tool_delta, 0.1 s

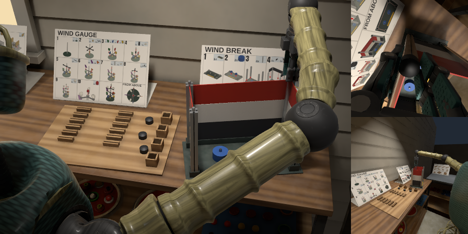R 361 744 1200, 0 100 0, 6 0 -100, 29. Base. Camera 1040, -2 61 80, 100 3 0

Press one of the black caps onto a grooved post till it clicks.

R501500501500500500490 B500500500
